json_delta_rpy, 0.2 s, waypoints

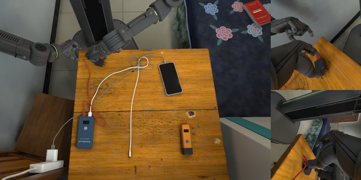R 280 -171 716, 29 51 -81, -87 49 0, 29, tips 13 10 105, 13 68 105, 5 37 62, -8 34 55, -18 33 50. L 328 -90 697, 1 1 -100, 50 86 1, 45, tips 13 -13 104, 20 -66 105, 5 -76 105, -9 -34 55, -18 -33 50. Base. Camera 826 -118 1551, -31 13 -94, 40 91 0

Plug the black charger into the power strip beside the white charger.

{"right": {"position": {"x": -0.3, "y": 0.8, "z": 0.2}, "rotation": {"roll": -0.1, "pitch": -0.6, "yaw": 0.0}, "grip": 0.36, "thumb": {"thumb_x": 0.1, "thumb_y": 0.0, "thumb_z": 0.0}, "index": {"index_x": 0.0, "index_y": 0.1, "index_z": 0.0}, "ring": {"ring_x": 0.0, "ring_y": 0.1, "ring_z": -0.6}, "little": {"little_x": 0.0, "little_y": 0.6, "little_z": -0.8}}, "left": {"position": {"x": 35.7, "y": 15.2, "z": 57.0}, "rotation": {"roll": -13.5, "pitch": -6.8, "yaw": 12.7}, "grip": 0.31, "thumb": {"thumb_x": 1.0, "thumb_y": -14.4, "thumb_z": -2.0}, "index": {"index_x": -1.0, "index_y": 10.6, "index_z": -1.0}, "middle": {"middle_x": 0.0, "middle_y": 10.8, "middle_z": -0.9}, "ring": {"ring_x": 0.0, "ring_y": 0.1, "ring_z": 0.0}, "little": {"little_x": 1.0, "little_y": 0.0, "little_z": -1.0}}, "base": {"forward": 0.2, "left": -0.1, "turn_left": 0.0}}
